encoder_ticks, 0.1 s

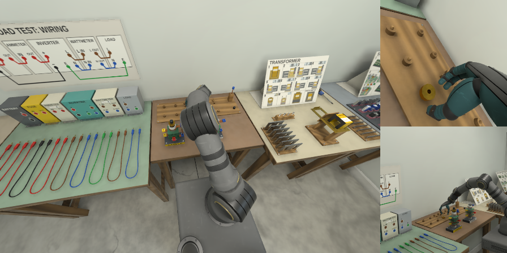R joints -35 39 -46 94 70 38 -67, 592 44 44, 0 0 -100, 95 32 0, 42, tips 13 12 104, 20 67 105, 5 67 105. Torso joints 476. Base. Head -10 52. Camera 14 146 613, 61 -11 -79, -17 -99 0
1654,2489,1523,3119,2849,2476,1290,42,13,12,104,20,67,105,5,67,105,476,0,0,2048,1935,2640

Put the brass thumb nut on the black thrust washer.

1661,2517,1551,3109,2877,2451,1279,43,13,12,104,20,67,105,5,68,105,476,0,0,2048,1935,2640
